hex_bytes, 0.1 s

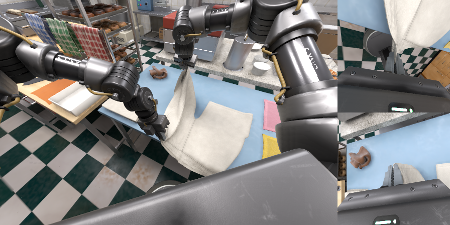R 101 351 618, 17 79 59, 92 9 -39, 3. L -28 450 218, 32 93 -18, 88 -36 -31, 3. Base. Head -14 52. Camera 1412, 0 78 62, 100 0 0

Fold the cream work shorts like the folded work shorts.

8358697BC81F803824F9C7FE83C7EC8257D481BFFC800800800800800
